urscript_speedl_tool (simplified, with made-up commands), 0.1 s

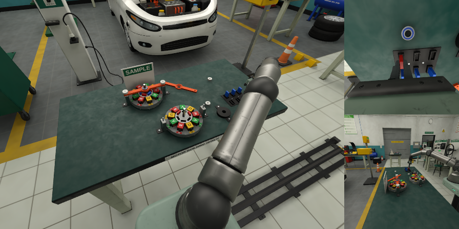R 468 622 714, -7 98 16, -92 0 -40, 9. Camera 671, 0 76 66, 100 0 0

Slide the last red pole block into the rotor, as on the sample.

speedl(in_tool([-0.021, 0.022, -0.124, -0.02, 0.01, -0.05]), a=5)
rq_move(255)
